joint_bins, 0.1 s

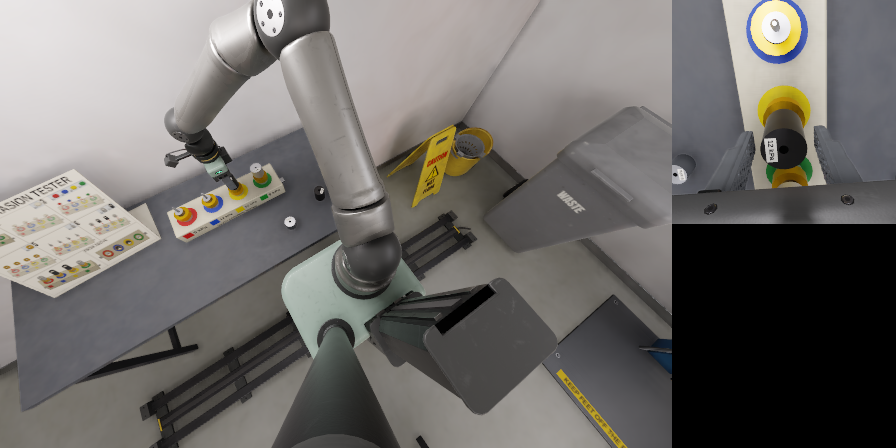R joints 11 44 46 106 -42 49 -34, 506 200 138, 0 0 -100, 100 0 0, 53. Torso joints 535. Base. Camera -19 120 756, 31 -20 -93, -53 -85 0

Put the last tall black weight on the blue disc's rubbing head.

132 123 131 129 132 131 125 123 128 128 128 128
